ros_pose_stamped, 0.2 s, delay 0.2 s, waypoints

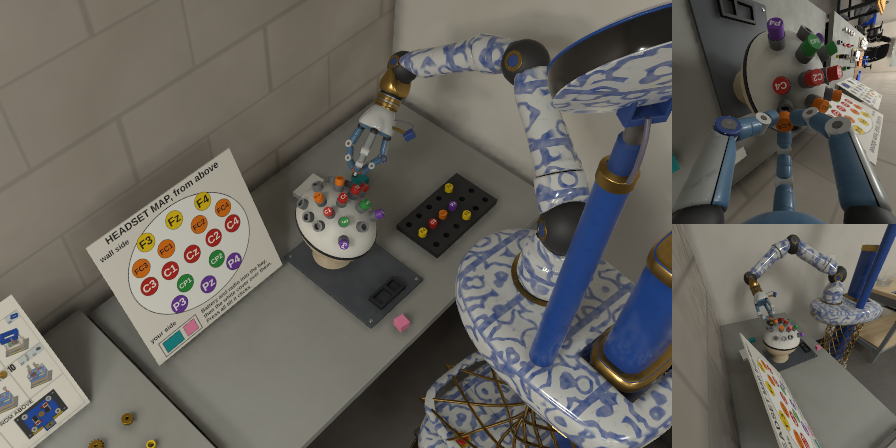R 545 125 970, -25 72 -64, 46 68 58, 14, tips 0 -15 145, 14 8 145, -13 8 146. Base. Camera -400 913 2331, 49 -37 -79, -61 -79 -1
pose: {position: {x: 0.5448, y: 0.1253, z: 0.9703}, orientation: {x: -0.171, y: -0.890, z: -0.364, w: 0.213}}
gripper: {position: 0.0142}
thumb: {thumb_x: 0.0000, thumb_y: -0.0149, thumb_z: 0.1454}
index: {index_x: 0.0136, index_y: 0.0079, index_z: 0.1451}
middle: {middle_x: -0.0125, middle_y: 0.0076, middle_z: 0.1457}
base: {forward: 0.0000, left: 0.0000, turn_left: 0.000}

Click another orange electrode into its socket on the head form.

pose: {position: {x: 0.5450, y: 0.1287, z: 0.9683}, orientation: {x: -0.170, y: -0.888, z: -0.371, w: 0.211}}
gripper: {position: 0.0000}
thumb: {thumb_x: 0.0000, thumb_y: -0.0019, thumb_z: 0.1389}
index: {index_x: -0.0029, index_y: -0.0026, index_z: 0.1356}
middle: {middle_x: 0.0050, middle_y: -0.0029, middle_z: 0.1352}
base: {forward: 0.0000, left: -0.0001, turn_left: 0.000}
